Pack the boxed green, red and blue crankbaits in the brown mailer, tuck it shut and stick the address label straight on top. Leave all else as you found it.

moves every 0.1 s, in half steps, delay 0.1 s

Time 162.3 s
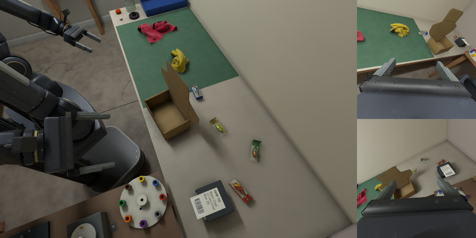C561 R453597294579553530516529406110e359554336 L386646443585550483497473404110e295556426

hold
B501498496
B504492485
B507484470
R505502498 B510477455
B512471443
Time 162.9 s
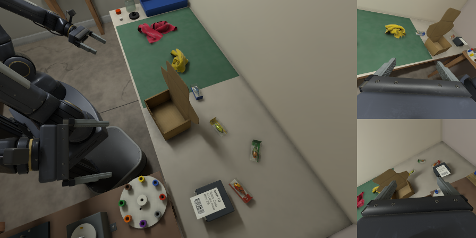C561 R454597283581553523509529405110e364554333 L399646437583550476489473404110e307556428

B514466435
B515463429
B515462426
B514463429
L496498499 B514466435
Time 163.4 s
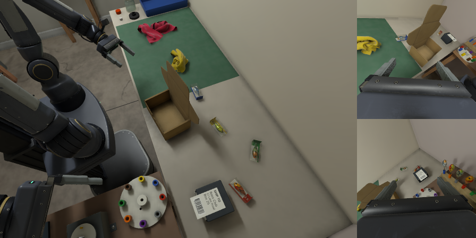C561 R452597247584554502484529406110e377554319 L438647410574550456465473410110e346556425

B513469441
B510476454
B507483467
B504492482
hold
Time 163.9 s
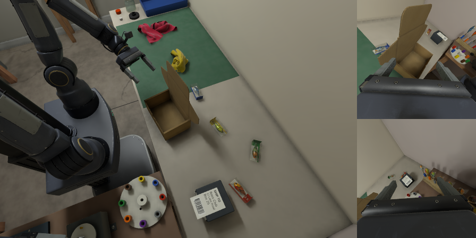C561 R445597226584554489470529409110e382554309 L457646389566551445451473417110e369556418

hold
hold
hold
hold
R513504510502496501460 L508494507501496496460
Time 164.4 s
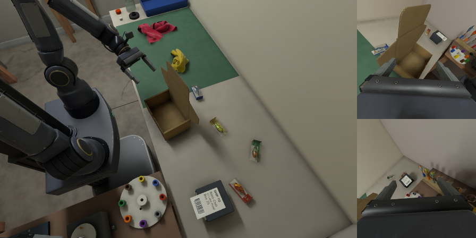C561 R445597226584553489469529409110e382554309 L457646389566550445451473417110e369556418

R527510524503490499460 L516486519504492491460
R549522539504484500460 L527476534508484486460
R567530554506480500500 L538466547510478480500
R580536564506478500500 L542462557513474477460
R582540564506478500460 L539462565515474478500
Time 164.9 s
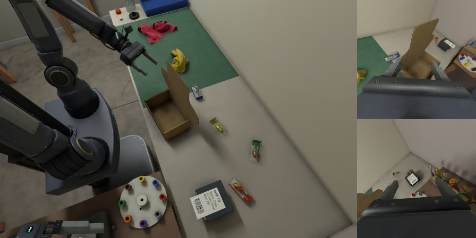C561 R460603238584554504483533407086e381554306 L465640400581543460462485409066e366556418

R584544561504480501469 L533462569519474479500
R587546558500484504500 L529464574522472483500
R585546551496490505500 L520470574522472487500
R588546545494492504500 L514472579523470490500
R592544538494496504500 L509476581526472495500
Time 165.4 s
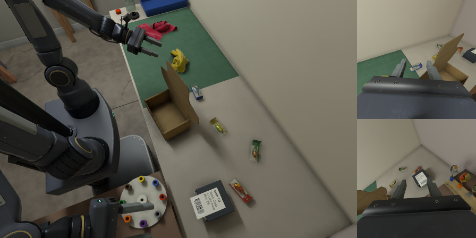C561 R483616252581557515495532405055e385552295 L472631419593536490486508401055e363555416

R597542532492500503500 L505482581529474503500
R601538529491502501500 L502488576529478509500
R603534527492502499500 L502492567529484514500
R603526527493504495500 L505498553528492522500
R603522527496506494500 L512504541527498525500
